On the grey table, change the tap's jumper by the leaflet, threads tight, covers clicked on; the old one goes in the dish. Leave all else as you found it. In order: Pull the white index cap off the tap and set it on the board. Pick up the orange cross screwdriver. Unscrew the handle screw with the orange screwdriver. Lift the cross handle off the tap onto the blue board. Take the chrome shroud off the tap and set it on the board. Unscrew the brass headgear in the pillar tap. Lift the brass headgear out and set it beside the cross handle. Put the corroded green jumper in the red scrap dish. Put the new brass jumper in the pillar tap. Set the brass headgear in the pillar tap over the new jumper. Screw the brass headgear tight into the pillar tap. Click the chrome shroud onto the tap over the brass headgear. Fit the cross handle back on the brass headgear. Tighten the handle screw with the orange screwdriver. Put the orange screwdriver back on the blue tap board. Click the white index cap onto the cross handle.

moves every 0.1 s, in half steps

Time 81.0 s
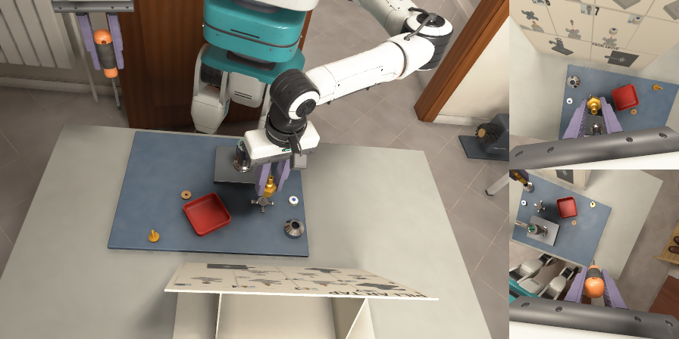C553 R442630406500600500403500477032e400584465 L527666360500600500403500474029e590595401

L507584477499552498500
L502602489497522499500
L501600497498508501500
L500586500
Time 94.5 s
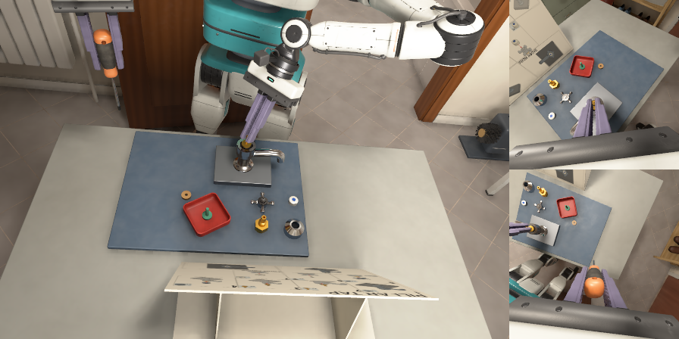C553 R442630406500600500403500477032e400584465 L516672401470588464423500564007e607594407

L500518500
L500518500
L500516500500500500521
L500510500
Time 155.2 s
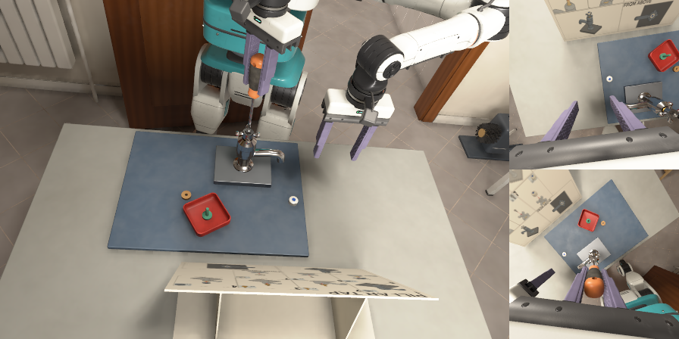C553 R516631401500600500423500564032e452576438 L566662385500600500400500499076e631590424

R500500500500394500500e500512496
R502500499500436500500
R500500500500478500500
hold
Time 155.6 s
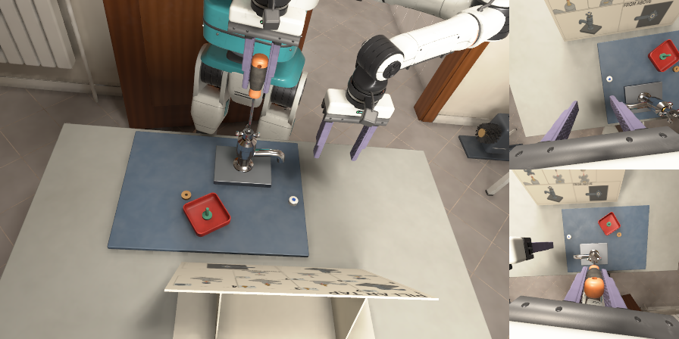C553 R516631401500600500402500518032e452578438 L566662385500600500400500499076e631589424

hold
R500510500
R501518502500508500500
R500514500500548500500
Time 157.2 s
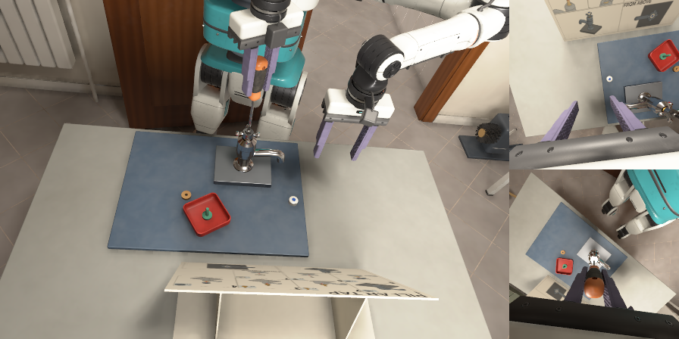C553 R516633401500600500591500542032e453568442 L566662385500600500400500499076e631590424

R500506500500614500500
R501506502501614502500
R501506502501616502500e513478513
R500506500502616499500
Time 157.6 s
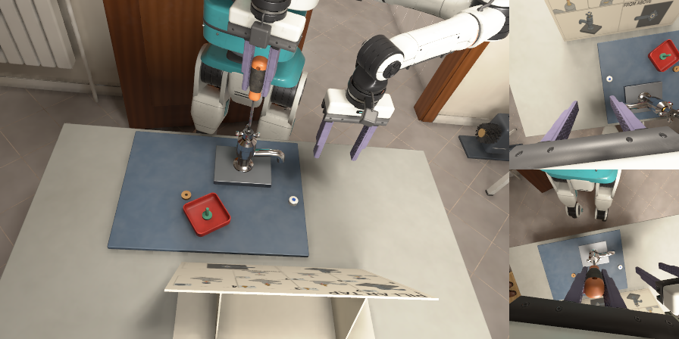C553 R517633401500600500590500457032e455562445 L566662385500600500400500499076e631590424

R500506500502614499500e512476516
R501506502500614500500
R501506502501614502500
R501506502500614500500e521474518
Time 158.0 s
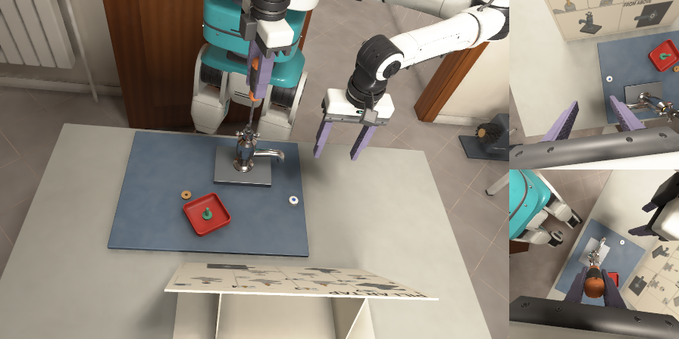C553 R517633401500600500526500403032e458557448 L566662385500600500400500499076e631590424

R500506500502608499500
R501498502500566500500
R501492502500516500500
R501488502500456500500e495504496
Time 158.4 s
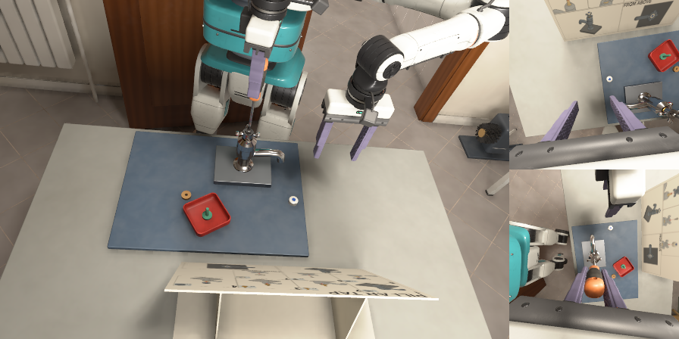C553 R517633401500600499477500403032e460554451 L566662385500600500400500499076e631590424

R500490500502408499500e489516486
R499496498501390502500e486522483
R499498498500388500500
R500500500500388500500e485524484
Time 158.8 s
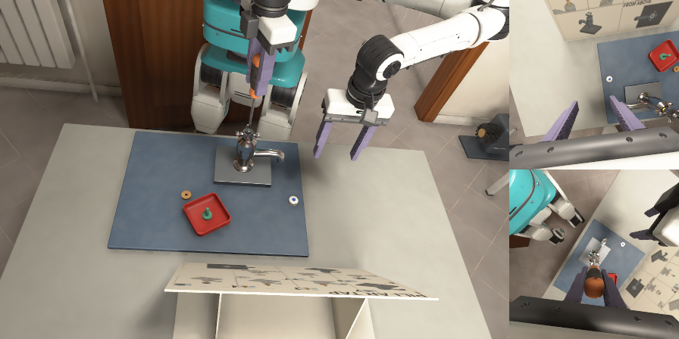C553 R517631401500600500552500415032e457558447 L566662385500600500400500499076e631589424

R500500500500388500500
R500500500500386500500e491524487
R500500500500386500500
R500500500500388500500e492522488
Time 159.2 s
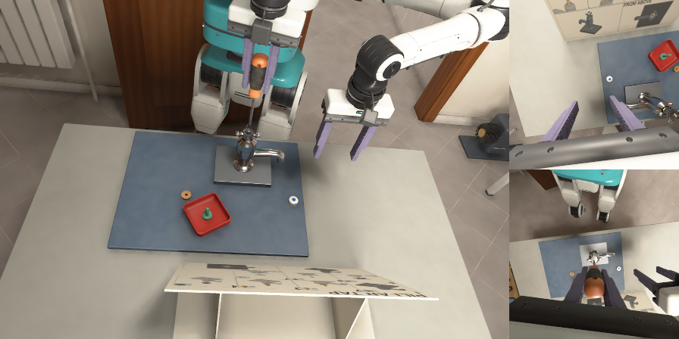C553 R517631401500600500599500485032e455564444 L566662385500600500400500499076e631590424

R500500500500388500500
R500500500500386500500e494520490
R500500500498386501500
R500500500498386501500
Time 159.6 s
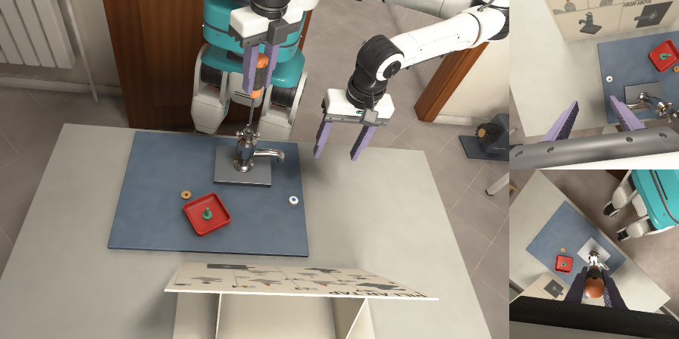C553 R516631401500600500575500566032e453569441 L566662385500600500400500499076e631590424

R500500500500386500500e497518492
R500500500500388500500
R500500500500388500500
R500500500500386500500e498514494
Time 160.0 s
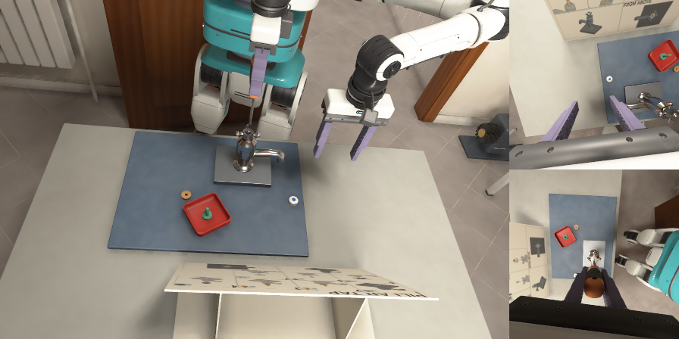C553 R516631401500600500499500600032e452573439 L566662385500600500400500499076e631590424

R500500500500386500500
R500500500498386501500
R500500500498386501500e500512496
R500498500500386500500
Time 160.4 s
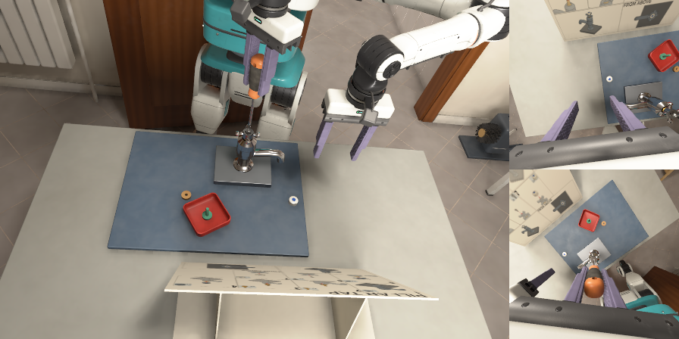C553 R516631401500600500422500563032e452576438 L566662385500600500400500499076e631590424

R500500500500394500500
R500500500500436500500
R500500500500478500500
hold
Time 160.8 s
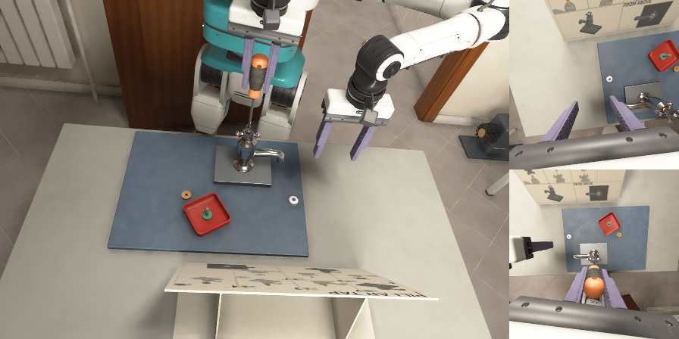C553 R516631401500600500401500517032e452579437 L566662385500600500400500499076e631590424

hold
R500510500
R500518500500508500500e496502500
R500514500500548500500e497494502
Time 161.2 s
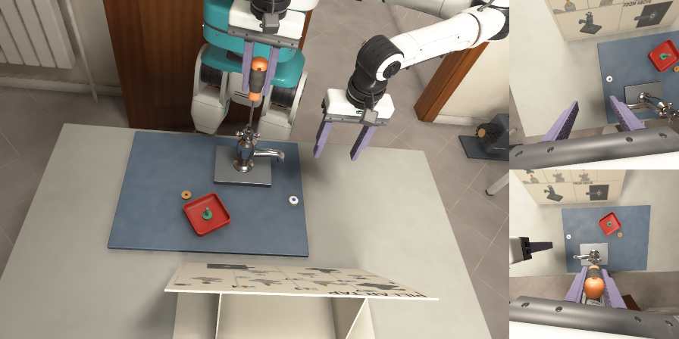C553 R516633401500600500402500519032e452579437 L566662385500600500400500499076e631590424

R500506500500590500500e499490503
R500506500502610499500
R500506500502614499500e500488504
R500506500500616500500
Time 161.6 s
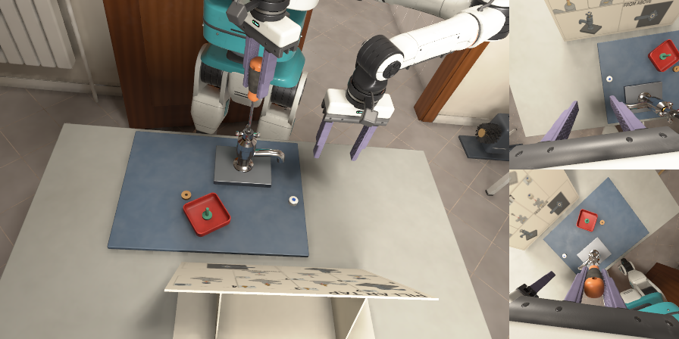C553 R516633401500600500442500582032e452576438 L566662385500600500400500499076e631590424

R501506502501616502500e504482507
R500506500500614500500
R500506500500614500500
R500506500502616499500e504484507
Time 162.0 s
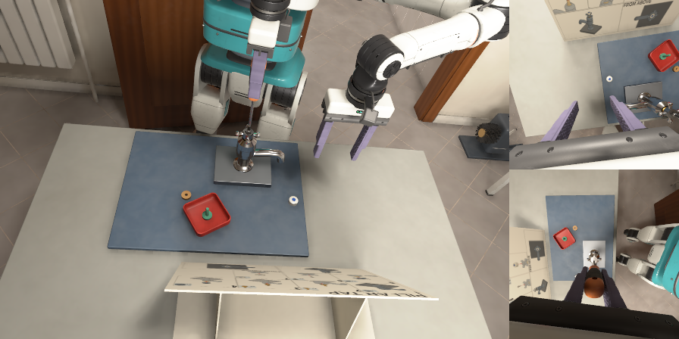C553 R516633401500600499525501597032e452573440 L566662385500600500400500499076e631589424

R500506500502616499500
R500506500501614502500e507482507
R503506501501614502500
R500506500500616500500e508478509
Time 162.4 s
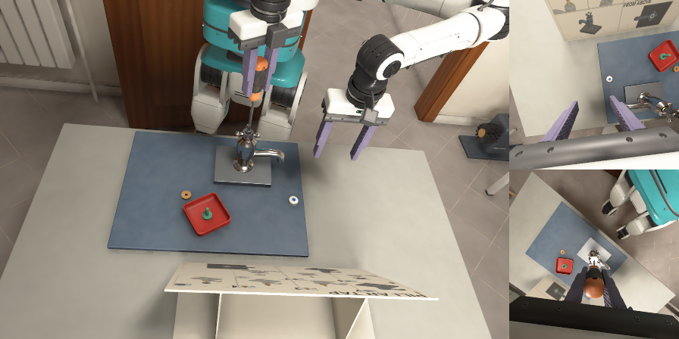C553 R517633401500600500590500543032e453569441 L566662385500600500400500499076e631589424

R500506500500616500500
R500506500502614499500e508478512
R500506500500614500500
R501506502500616500500
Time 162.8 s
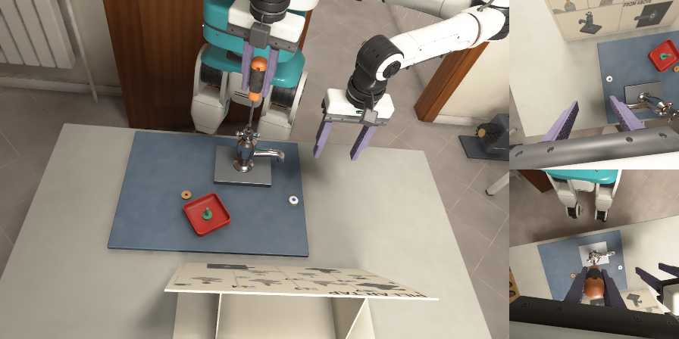C553 R516633401500600500591500458032e455563444 L566662385500600500400500499076e631590424

R501506502500616500500e513476513
R500506500502614499500
R500506500500614500500e517476515
R501506502501614502500
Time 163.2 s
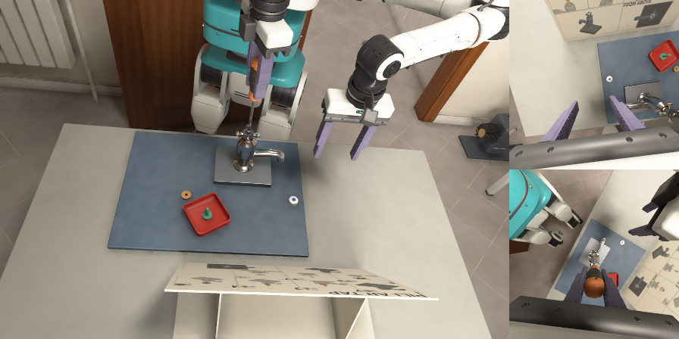C553 R516633401500600500526500404032e457558447 L566662385500600500400500499076e631590424

R501506502500606500500e521476518
R500498500500566500500
R500492500500516500500
R500488500500458500500
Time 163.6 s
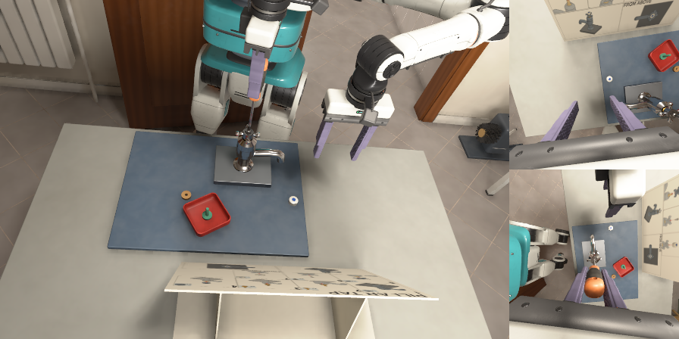C553 R516633401500600500478500402032e460555450 L566662385500600500400500499076e631590424

R500492500500410500500e487516487
R500496500500390500500e488520484
R500498500500388500500
R500500500501388502500
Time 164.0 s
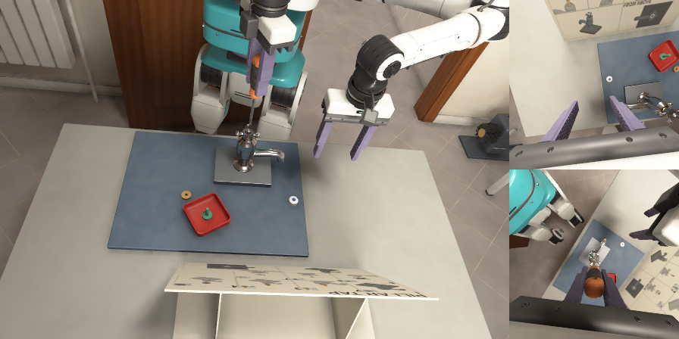C553 R517631401500600500552500415032e456559447 L566662385500600500400500499076e631590424

R500500500501386502500e492524484
R500500500500386500500
R500500500500386500500e491520489
R498500501500386500500
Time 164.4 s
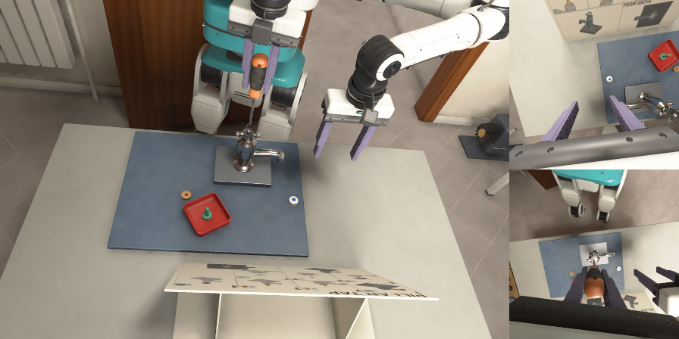C553 R516631401500600500599500485032e454565443 L566662385500600500400500499076e631589424

R500500500500388500500e494520490
R500500500500388500500
R500500500500386500500e498520489
R500500500500386500500
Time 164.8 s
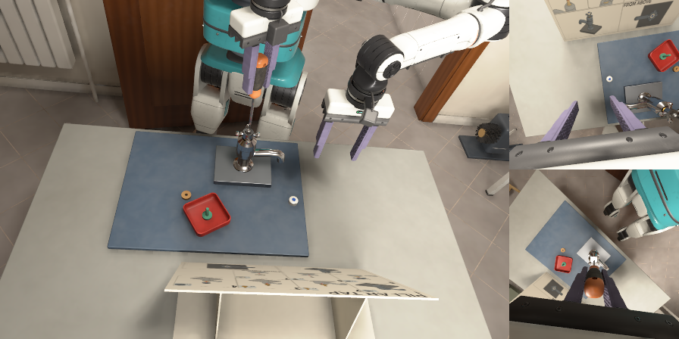C553 R516631401500600500575500566032e453569441 L566662385500600500400500499076e631589424

R500500500498386501500e497518492
R500500500498386501500
R500500500500388500500e498516494
R500500500500388500500
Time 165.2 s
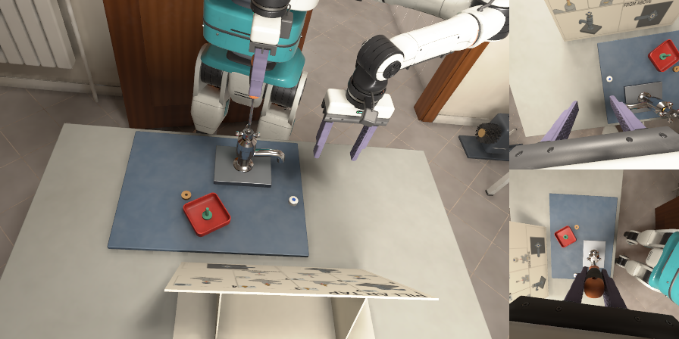C553 R516631401500600500498500600032e452574439 L566662385500600500400500499076e631590424

R500500500500386500500e501512494
R500500500500386500500
R502500499500386500500
R500500500500386500500e500514496
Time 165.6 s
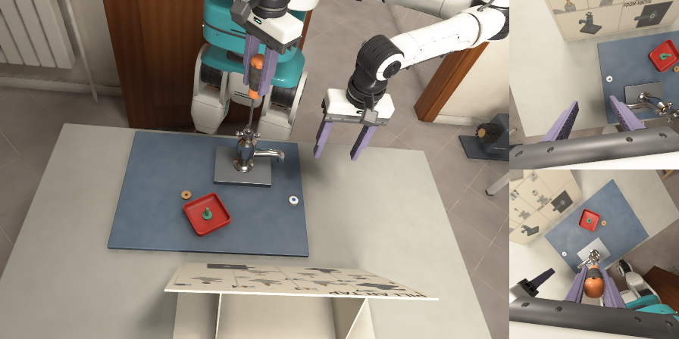C553 R516631401500600500422500563032e452578438 L566662385500600500400500499076e631590424

R500500500500394500500
R500498500499436498500
R500500500500478500500
hold
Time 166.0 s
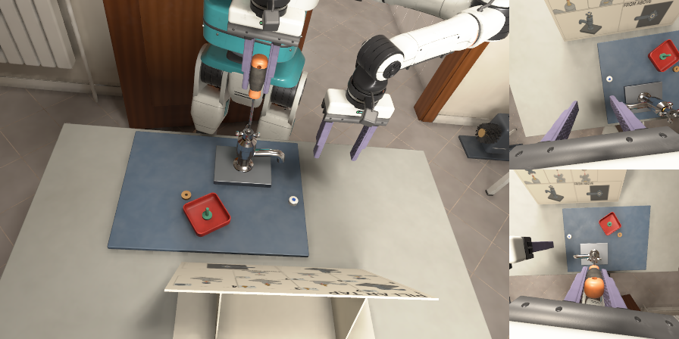C553 R516631401500600500401500517032e452579437 L566662385500600500400500499076e631590424

hold
R500502500
R500506500
R498512501
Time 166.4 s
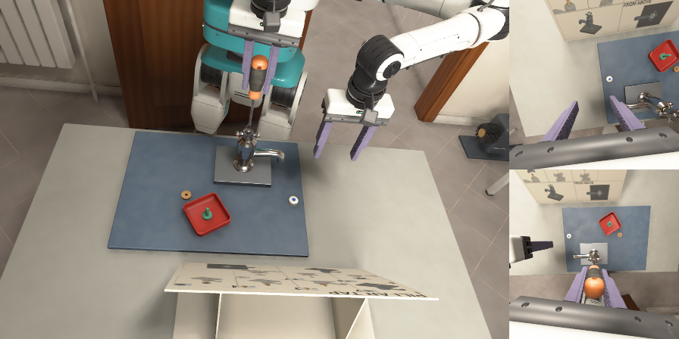C553 R516632401500600500401500516032e452580437 L566662385500600500400500499076e631590424

R498514501500508500500
R498508501500548500500
R500506500501590502500e500488504
R500506500501610502500
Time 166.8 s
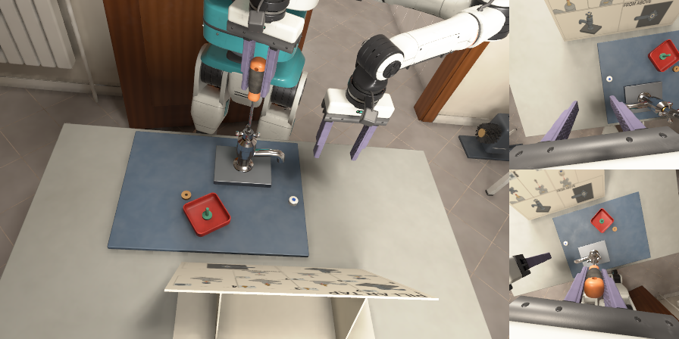C553 R516633401500600499413501550032e451579437 L566662385500600500400500499076e631589424

R500506500501614502500e503486505
R498506501500616500500
R498506501500616500500e499486506
R500506500501614502500
